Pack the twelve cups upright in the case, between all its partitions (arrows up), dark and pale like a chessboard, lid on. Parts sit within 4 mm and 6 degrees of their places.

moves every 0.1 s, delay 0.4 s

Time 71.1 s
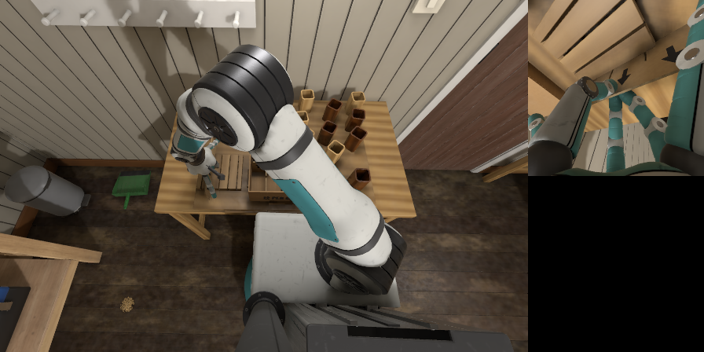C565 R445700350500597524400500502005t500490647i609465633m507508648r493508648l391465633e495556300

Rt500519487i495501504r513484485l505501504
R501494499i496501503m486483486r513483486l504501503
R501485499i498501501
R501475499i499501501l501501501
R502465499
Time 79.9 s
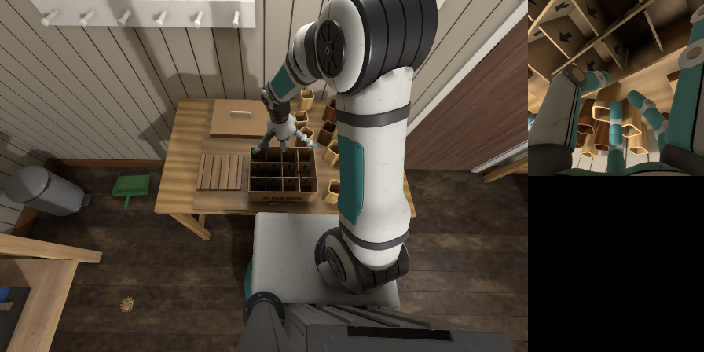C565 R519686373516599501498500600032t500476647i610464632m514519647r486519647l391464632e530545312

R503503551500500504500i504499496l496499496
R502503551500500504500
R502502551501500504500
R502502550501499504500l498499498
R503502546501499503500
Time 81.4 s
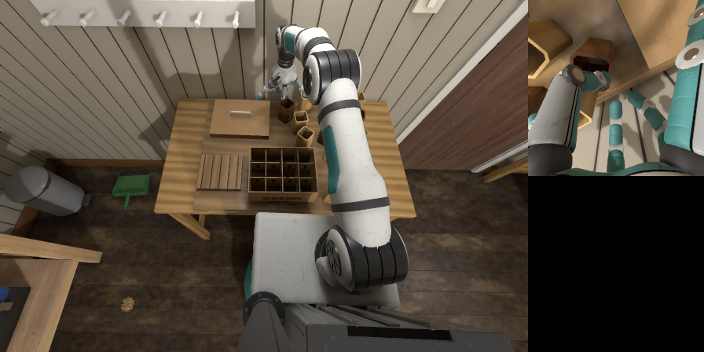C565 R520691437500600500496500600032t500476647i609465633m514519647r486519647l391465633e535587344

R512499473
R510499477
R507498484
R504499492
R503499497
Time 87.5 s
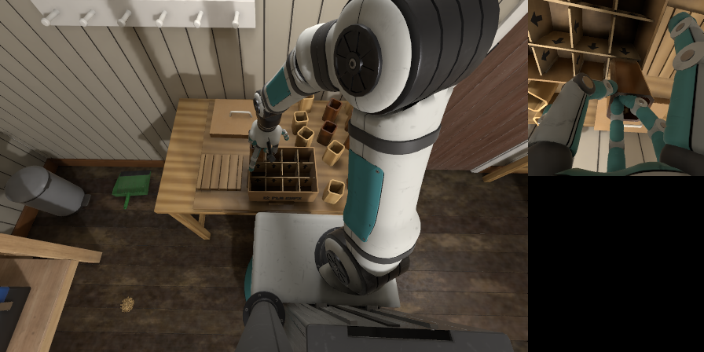C565 R500678359494600507429491570007t500489644i589471645m506510644r495510644l410471644e531536297

hold
Ri508497496l496499497
Ri509497495l494498496
Ri509497495l492498495
Ri508497495l491497495
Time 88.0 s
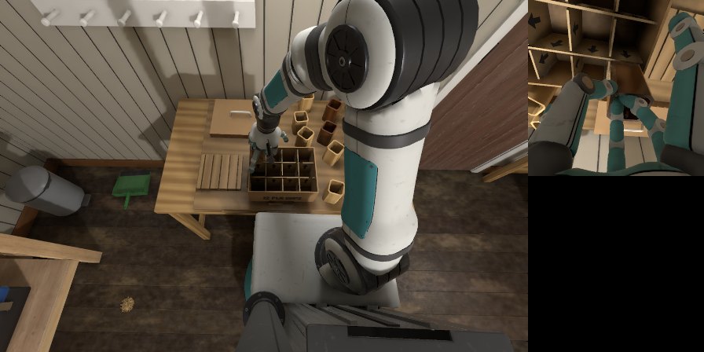C565 R499681359495600506429492570007t500489644i589471645m506510644r495510644l411471645e530537300

Ri508497495l491497494
Ri507498495l492497495
Ri505498496l494498495
Ri504499496l494498495
hold
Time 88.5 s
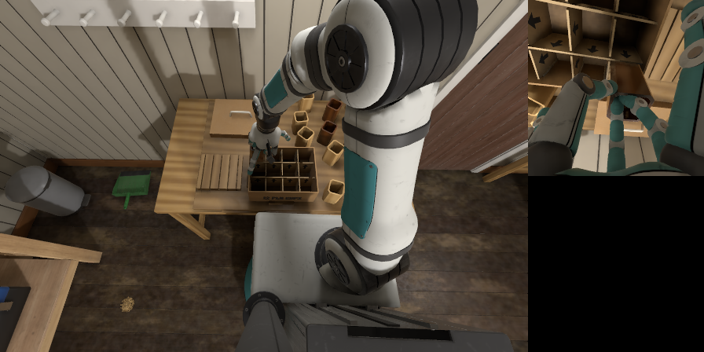C565 R500681359495600506429492570007t500489644i600468639m506510644r495510644l401468640e530537300

hold
R501509499
R501521499
R501529500
R501530500
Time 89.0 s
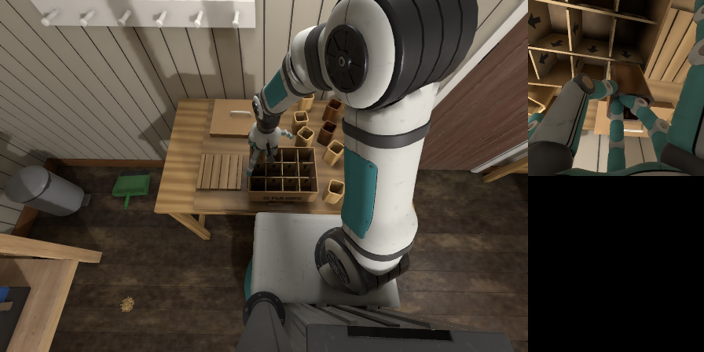C565 R500681359495600506429492570007t500489644i606465633m506510644r495510644l393465633e530537300

R501525499
R501516499
R501507499
hold
Ri505498496l496499497
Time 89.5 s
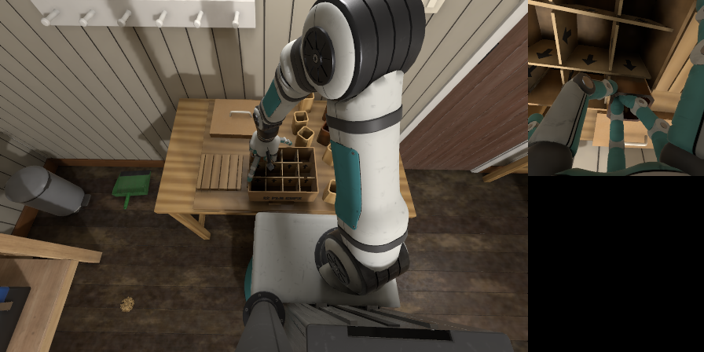C565 R500694359495600506429492570007t500489644i607465633m506510644r495510644l392465632e526543308

hold
R500501499t500508495i503499498m496494496r503493496l498499498
Rt500503499i498501502m499498499r501498499l502500501
R499501500500500500500t500499500i496502503m501500500r499500500l503501502
R499501501m502500500r498500500
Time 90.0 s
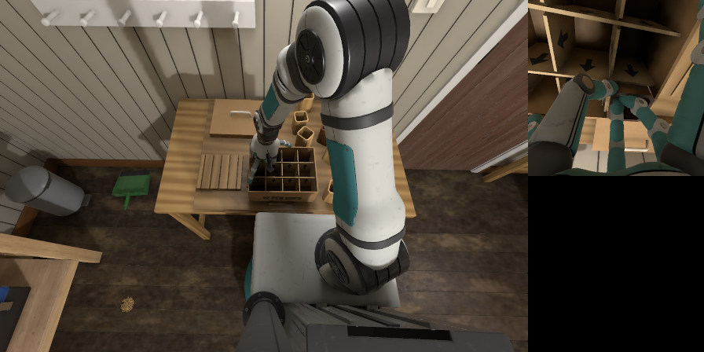C565 R500697360495600506429492570007t500490644i610464631m506510644r495510644l390464631e524545311

R499502501t500499500m502500500r498501500
R498502501t500499500m502501500
R498500502t500497500m502502500r497502500
R499495501t500492501i501499500m505507500r494506500l499500500
R500487501t500489502m506508501r493508501
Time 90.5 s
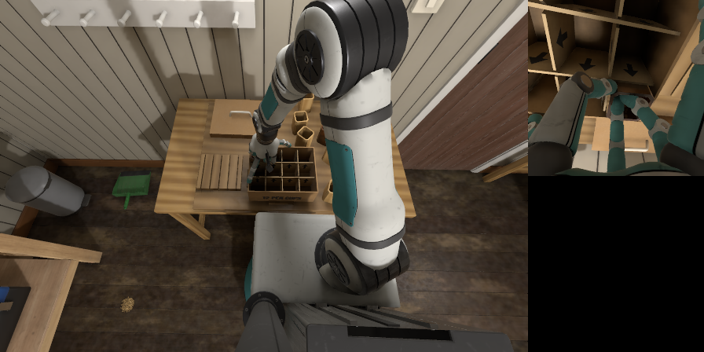C565 R499697360495600506429492570010t500488644i608465632m507511645r494511645l391465632e524546312

R502476500500501500500t500490502i501499500m505506502r495506502l498499499
R506471502500502500500t500495502i503499498l497499498
R520480512500508501500t500500501m501501501
R535493524499514501500
R542499529498517500500i501500499
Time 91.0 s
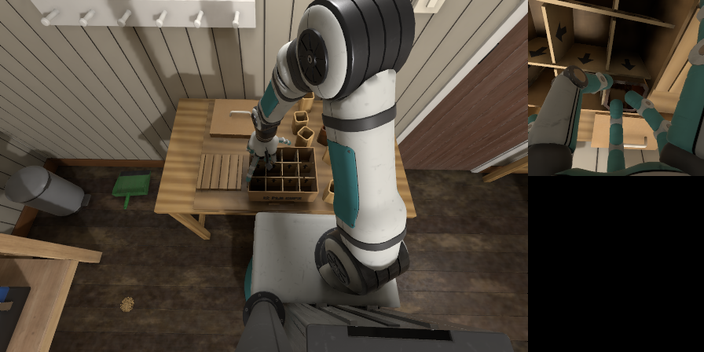C565 R499693361495600506429492570028t500478646i609464632m513518645r488518645l390464631e525544310

R542501530498518500500
R542501529499517500500
R542501529499517500500
R542501529499517500500
R542501529499517500500
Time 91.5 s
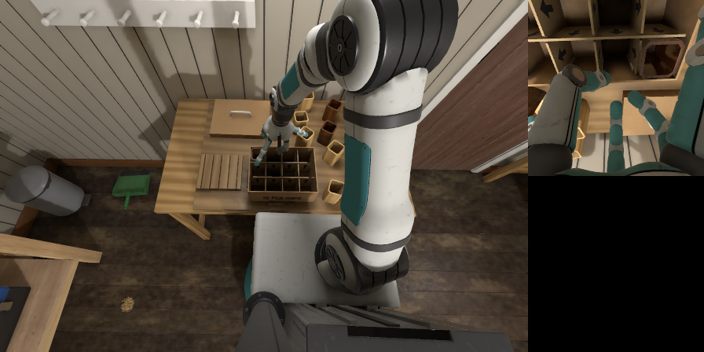C565 R514687372495600505447493584033t500476647i612464630m514519646r486520647l387463629e533542309

R542501529499517499500
R542501529499517499500
R541501529499518500500
R542501529500518500500
R542501529500517499500
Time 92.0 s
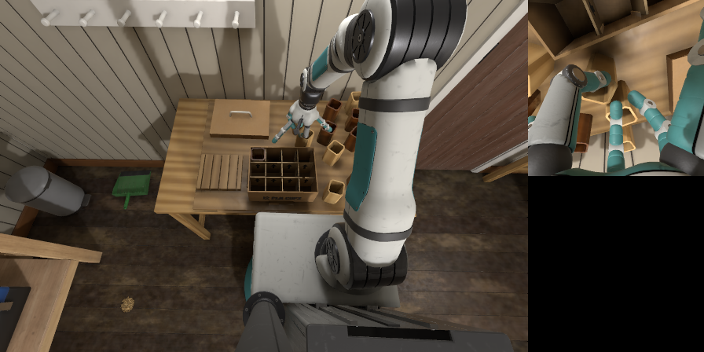C565 R537688388496600503477496597033t500476647i613464629m514519646r486520647l387463629e543547318

R542501529499517499500
R541501529499517500500
R541502529500517500500
R542501529500517499500
R542501529500517499500
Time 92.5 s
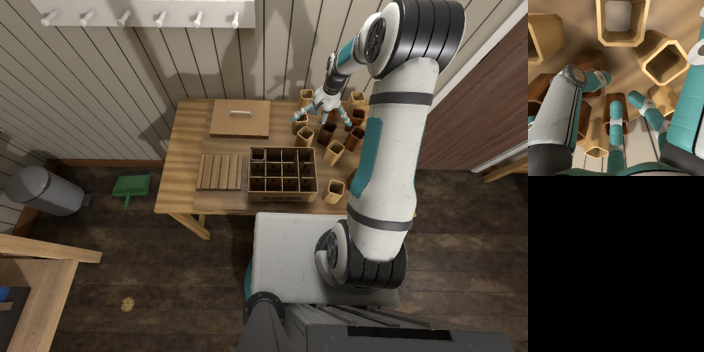C565 R560689405498600502511498599033t500476647i613464629m514519646r486520647l387463629e553556328

R541501529500517499500
R541501528499517499500
R539501527500516500500
R536501525500515500500
R528500520500512499500
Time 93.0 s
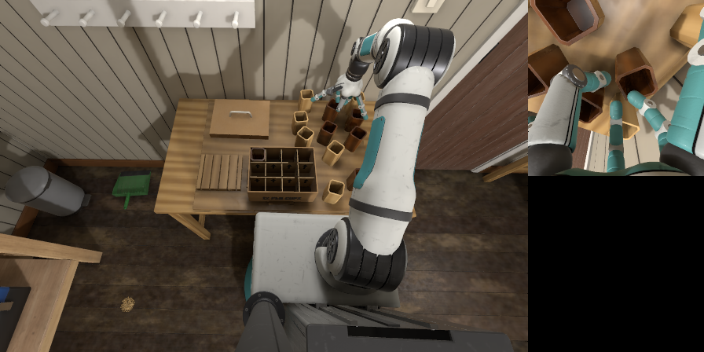C565 R583690422499600501543500590033t500476647i613464629m514519646r486520647l387463629e564571336

R519500513500508499500
R509499506
hold
hold
hold
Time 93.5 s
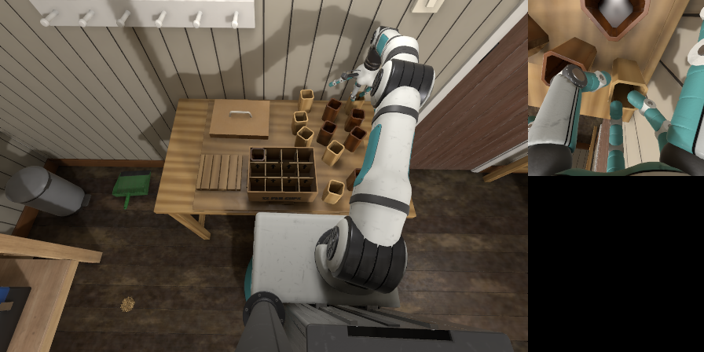C565 R601691435499600499566501575033t500476647i613464629m514519646r486520647l387463629e573593343

hold
R499499499
hold
R499499499
hold
hold
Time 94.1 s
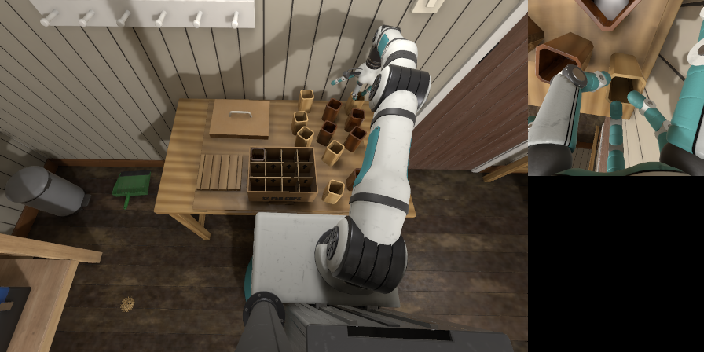C565 R603691436499600500567501574033t500476647i613464629m514519646r486520647l387463629e574597344

hold
R500505498501501499500
R499511497
R499511498
R500510499
R500509499
R500508498
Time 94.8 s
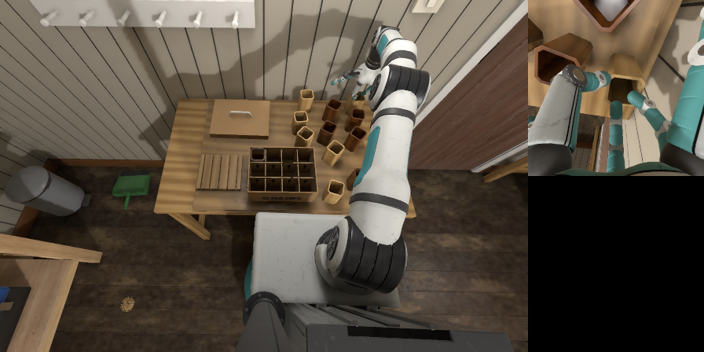C565 R602692436500600500568500574033t500476647i613464629m514519646r486520647l387463629e574597344

R500504499
hold
R500499499
hold
Rt500502500m499499500r501498500
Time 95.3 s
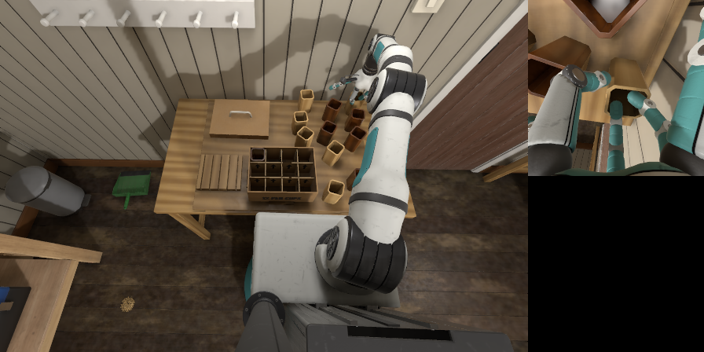C565 R602698436500600500568500574033t500476647i613464629m514519646r486520647l387463629e574600344

Rt500506500m497496500r503496500
Rt500509500m495493500r505493500
Rt500506500m494492500r503496500
Rt500504500m497496500r503495500
Rm498498500
Rt500506497i499500501m498498498r502496498
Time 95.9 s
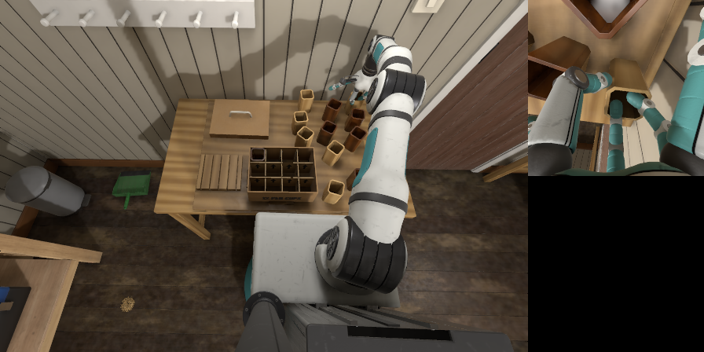C565 R602699436500600500568500574027t500480647i613464629m513518647r488517647l387463629e574600345

Rt500511493i495501504m495493494r505493494l503501503
R500497499t500515490i494502505m493490492r507490492l507502506
R500488499t500513492i494502505l507502506
R500477498i494502505l507502505
R499463497i494502505l506502505
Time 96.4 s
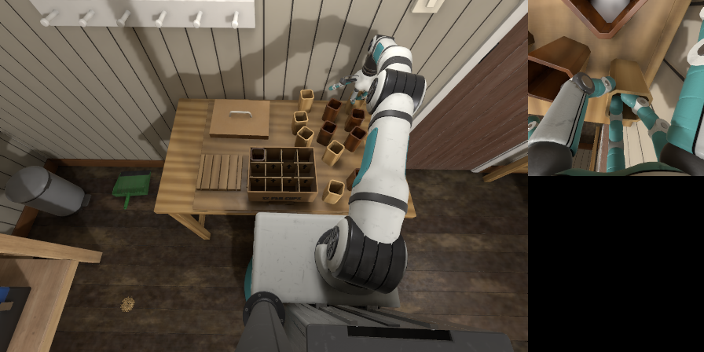C565 R602699436500600500568500574013t500486646i612464629m508512646r492512646l387463629e574600345

R497454495i494502504l506502504
R492450489i494502504l506502504
R485453482i494502504
R477462473500501499500i493502504l506502503
R470474465501501499500i493502504l506502503
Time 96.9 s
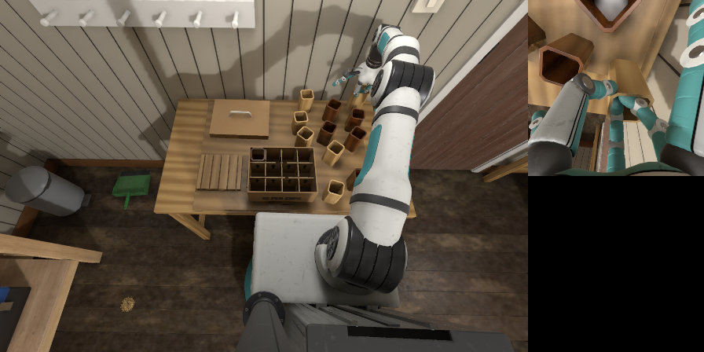C565 R602687436500600501568499574007t500489644i603466637m506510644r494510644l397466637e573593343

R467485460i494502503l506502503
R466494459500501499500i495502503l506502503
R465500459500501499500
R465502458
R465502458500501500500
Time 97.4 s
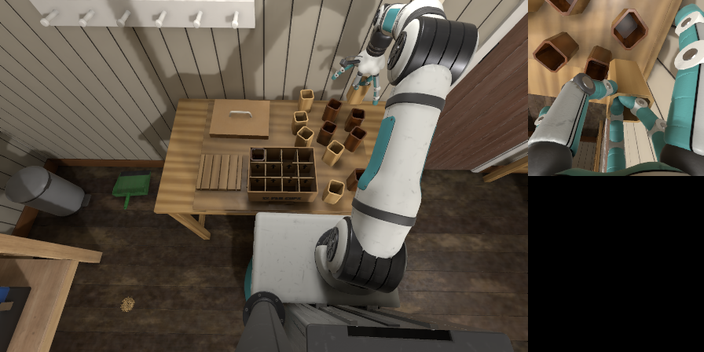C565 R590667422502600502568497573007t500489644i593469643m506510644r494510644l406469643e567566332

R465502458501501499500
R466501458
R466501458500501500500
R466502459501501500500
R465502459
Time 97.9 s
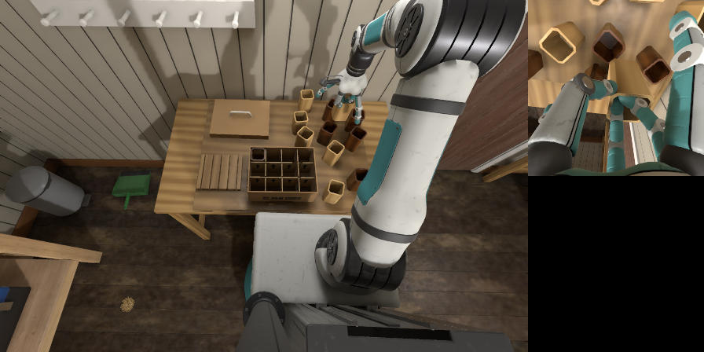C565 R571668400503600503570495572007t500489644i590471645m506510644r494510644l411471645e557547317

R465501458500501499500
R466501459500501499500
R468502460
R470502463501500500500
R477501471
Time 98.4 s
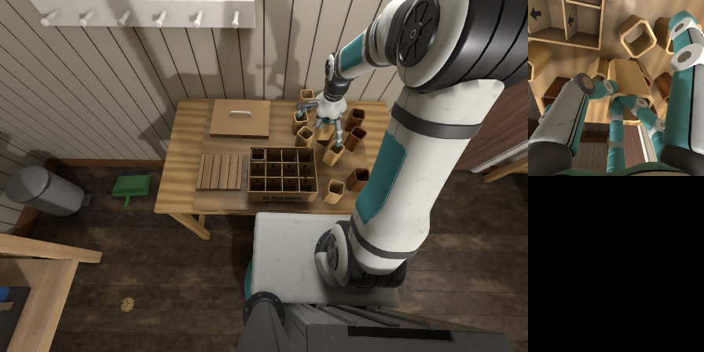C565 R551669377505600505570493571007t500489644i589471645m506510644r494510644l411471645e549536302

R485500480500501500500
R493500490
hold
hold
hold
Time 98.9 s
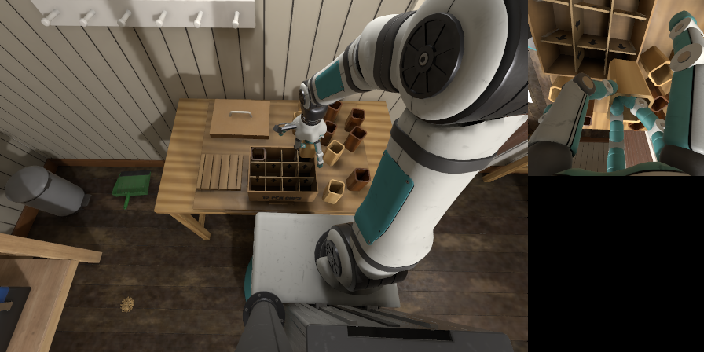C565 R535670359507600507571490570007t500489644i589471645m506510644r494510644l411471645e543531289

hold
hold
R502499499
hold
R502499499
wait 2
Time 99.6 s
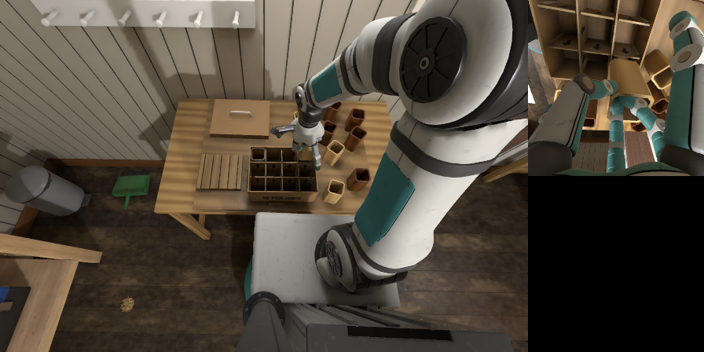C565 R534670357507600506571491570007t500489644i589471645m506510644r494510644l411471645e543531288

R501502499501499500500
R502506500
R502507500501499499500
R502506501
R504506502501500500500
R506507504
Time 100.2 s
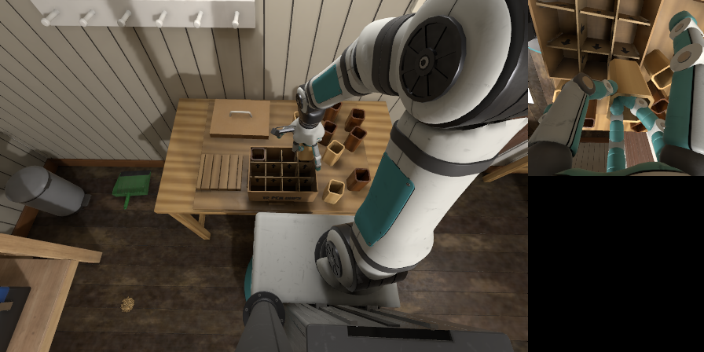C565 R534671357506600507571490570007t500489644i589471645m506510644r494510644l411471645e543531288

R505508502
R502509500499500501500
R501510499
R501510499499500502500
R502506499
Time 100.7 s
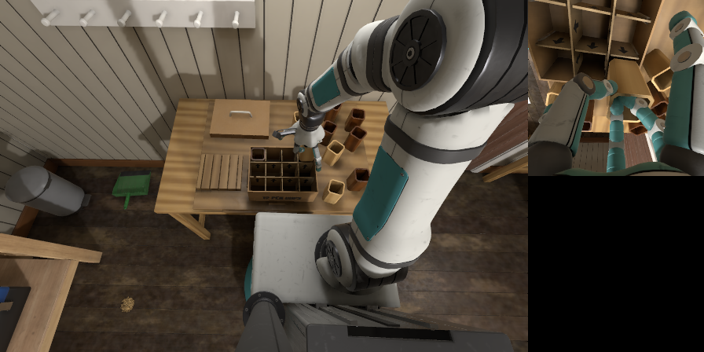C565 R536676359507599508570489570007t500489644i589471645m506510644r494510644l411471645e542532293

hold
hold
Rt500511493
Ri504499497l494498496
Ri506498496l492498496
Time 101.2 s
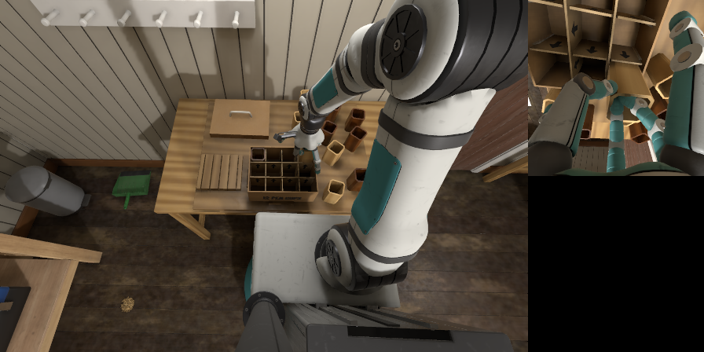C565 R536681359505600506571492570007t500489644i589471645m506510644r494510644l411471645e542534298

Ri508497496l491497495
Ri509497495l491497495
Ri508497495l493498495
Ri504499497l494498496
Ri504499497l495498496
Ri504499496l495498496
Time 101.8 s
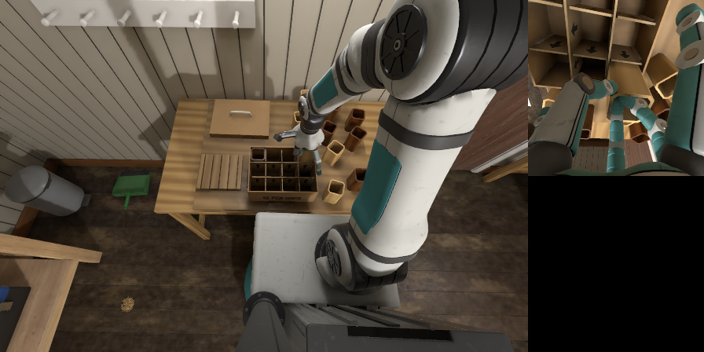C565 R536681359505600506570492570007t500489644i597469641m506510644r494510644l403468641e542534298

Ri505498496l496499496
Ri505498496l496499496
Ri506498495l495499495
hold
Ri504499496
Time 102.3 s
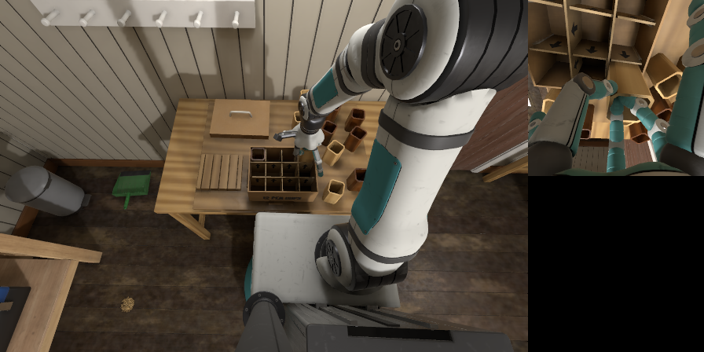C565 R536681359505600506570492570007t500489644i604466636m506510644r494510644l394465635e542534298

R501501499
R501510499
R501520499
R501528499
R501530500500500500500
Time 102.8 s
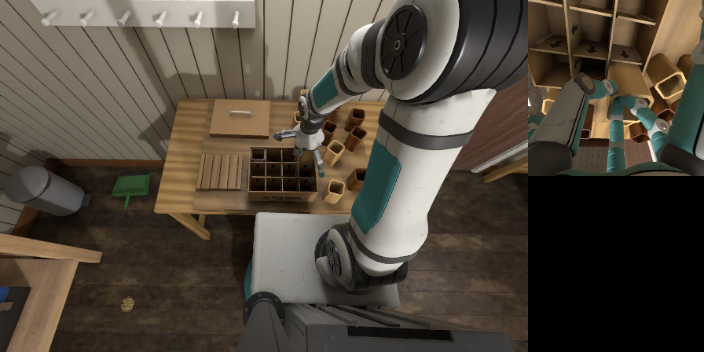C565 R536681359505600506571492570007t500489644i611464630m506510644r494510644l390465631e542534298

R501525499
R501516499
R501507498
hold
hold
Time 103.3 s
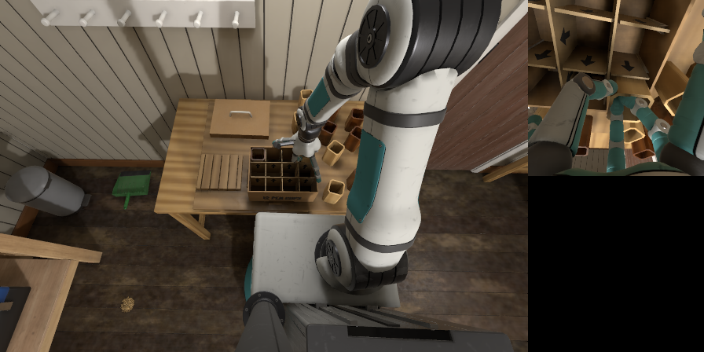C565 R536694359505600506571492570007t500489644i611464630m506510644r494510644l390465631e541540308

Rt500509495
R501501499t500491504i499500502m505504503r495504503l500500501
R502501500t500485504m508507503r492507503
R503501500t500481504i500500501m509509503r490509503
R503502500t500480504i501500499m509507501r491508501l499499499
R502502500t500482504m504504500r496505500l498499498
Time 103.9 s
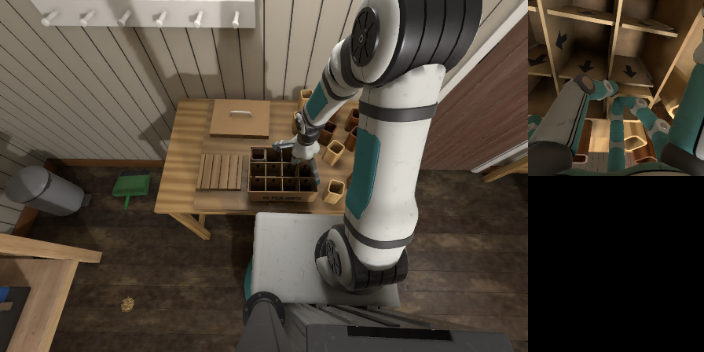C565 R536697359505600506571492570007t500490644i611464630m506511644r494510644l390465631e540543312

R502502500t500484505m501501500r500501500l497499498
R502501500t500486505m499500500
R502496500
R501489499t500488505
R501478499t500494504
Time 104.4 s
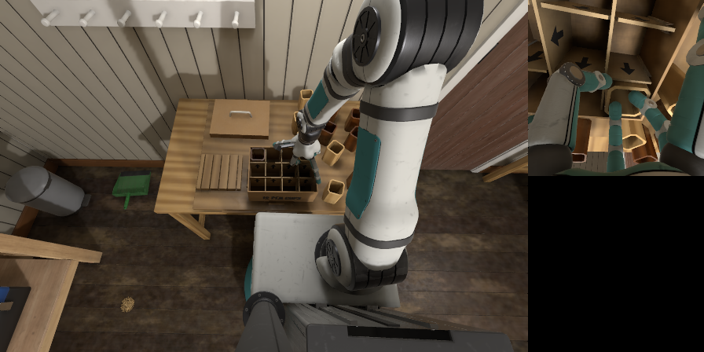C565 R537697360505600506571492570034t500477644i612464630m515520647r484520647l389464630e540543312

R504472503500502500500t500507500
R514481516499508501500t500511498
R524495531499514502500t500510497
R528503539499517502500
R528504539499518502500
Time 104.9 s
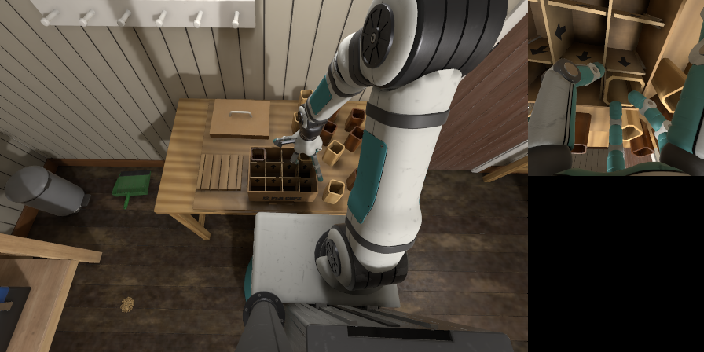C565 R538690360505600506571492570041t500464650i612464629m515520647r485520647l387463629e542540308

R527504538499517502500
R527504537499517502500
R527504535499516502500
R525503532500514501500
R519502525500511501500
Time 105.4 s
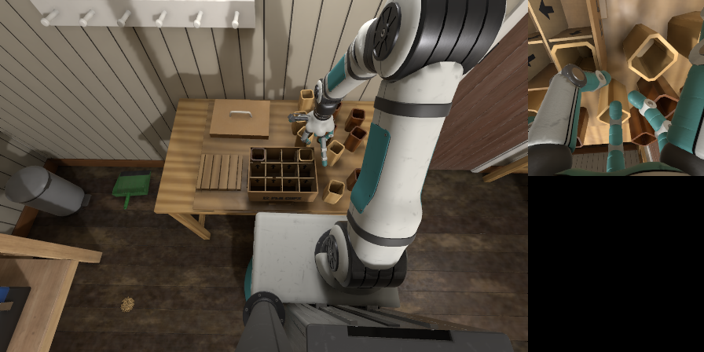C565 R550689379502600503588497547033t500476647i612464629m515520647r485520647l387463629e548544314

R512501516500508500500
R506500507500504500500
hold
hold
hold
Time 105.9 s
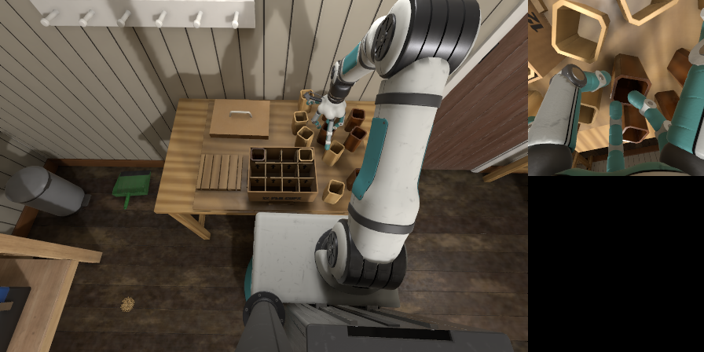C565 R562691396500600500597500523033t500476647i612464629m515520647r485520647l387463629e555554325

R500505500
R500512500
R500513499
R500510498
R500509499
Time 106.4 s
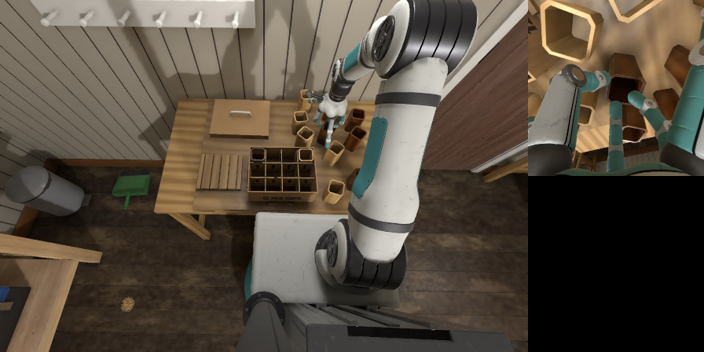C565 R563691397500600500598500521033t500476647i612464629m515520647r485520647l387463629e555555326

R501508499
R501505499
hold
hold
Rt500502500m499499500r502498500
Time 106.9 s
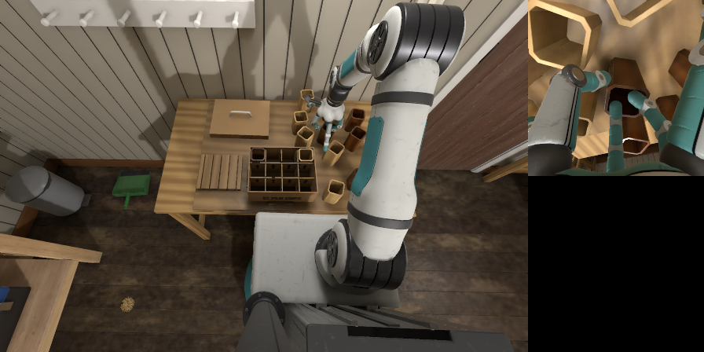C565 R563698397500600500598500521033t500476647i612464629m515520647r485520647l387463629e556559329

Rt500506500m497496500r504496500
Rt500509500m495493500r505493500
Rt500506500m494492500r503495500
Rt500506500m497495500r504495500
Rt500501499m499499499r501499499
Rt500507496i498500502m498496497r504495497l501500501
